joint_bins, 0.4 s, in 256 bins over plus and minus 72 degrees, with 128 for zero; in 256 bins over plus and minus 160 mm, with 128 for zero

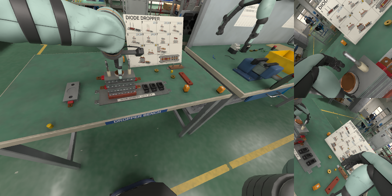R joints 102 105 -39 102 144 -114 57, 468 -371 321, 0 0 -100, 98 21 0, 72, tips 13 -3 104, 20 82 105, 5 82 105. L joints 136 35 -100 84 108 -79 104, 612 -41 139, 0 0 -100, -100 0 0, 76, tips 13 5 104, 20 -84 106, 5 -83 105. Torso joints 120. Base. Camera 235 -29 396, 60 -25 -76, -29 -95 9

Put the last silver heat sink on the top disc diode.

128 128 128 128 128 128 128 229 128 128 128 128 128 128 128 128 128 131 135 136 124 137 123 111 239 128 128 128 128 128 128 128 128 128 128 128 128 128
